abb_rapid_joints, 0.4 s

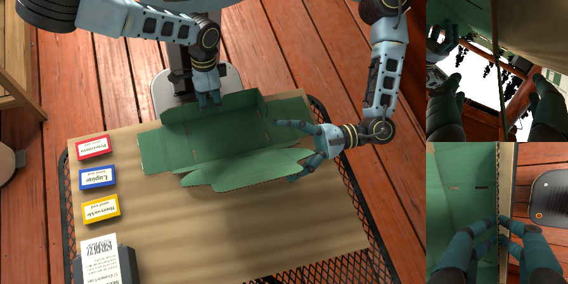R joints 122 14 -124 132 -100 58 116, 341 -37 790, 30 0 -95, -95 -1 -30, 0, tips 19 -5 131, 19 8 130, -19 8 130, -19 -4 130. L joints 72 45 -99 67 3 69 2, 531 106 843, -3 -100 -5, 89 -1 -45, 112, tips 18 66 131, 19 -66 131, -19 -66 131, -19 66 131. Torso joints 565. Base. Camera 773 -133 1560, -39 10 -92, 24 97 0
T_ROB_R: MoveAbsJ [122.3,13.7,-123.9,131.9,-99.5,58.1,116.0], vmax, fine, tool0;
T_ROB_R: g_MoveTo 0.0;
T_ROB_R: Set_thumb [18.5,-4.6,130.6];
T_ROB_R: Set_index [18.6,7.6,129.6];
T_ROB_R: Set_middle [-18.6,7.8,129.6];
T_ROB_R: Set_ring [-18.6,-4.4,130.3];
T_ROB_L: MoveAbsJ [72.3,44.9,-98.8,66.7,2.7,69.1,1.7], vmax, fine, tool0;
T_ROB_L: g_MoveTo 111.7;
T_ROB_L: Set_thumb [18.3,66.2,130.7];
T_ROB_L: Set_index [18.6,-66.3,130.7];
T_ROB_L: Set_middle [-18.6,-66.2,130.9];
T_ROB_L: Set_ring [-18.6,66.5,131.1];
Set_torso [564.9];
Set_base [0.0,0.0,0.0];

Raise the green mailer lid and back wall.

T_ROB_R: MoveAbsJ [122.1,13.7,-124.1,131.8,-99.6,57.8,115.9], vmax, fine, tool0;
T_ROB_R: Set_thumb [18.6,20.1,114.9];
T_ROB_R: Set_index [18.6,-28.8,101.4];
T_ROB_R: Set_middle [-18.6,-29.2,99.6];
T_ROB_R: Set_ring [-18.6,29.8,102.4];
T_ROB_L: MoveAbsJ [72.3,44.8,-99.0,65.1,2.8,70.3,3.3], vmax, fine, tool0;
T_ROB_L: Set_thumb [18.4,66.4,130.5];
T_ROB_L: Set_middle [-18.6,-65.6,131.2];
T_ROB_L: Set_ring [-18.6,66.6,130.9];
Set_base [-0.1,-0.2,0.0];
